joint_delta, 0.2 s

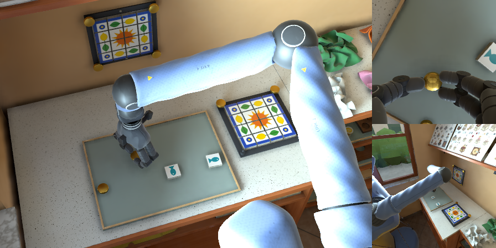R joints 111 9 -109 100 -71 17 -31, 710 113 46, 1 0 -100, -85 -52 -1, 22, tips 0 -27 159, 15 18 160, -15 18 160. Torso joints 551. Base. Camera -117 233 1358, 55 -19 -81, -31 -95 1

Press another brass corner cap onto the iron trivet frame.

R512552493551504497507485t500509496i500493496m500493497 B500500500
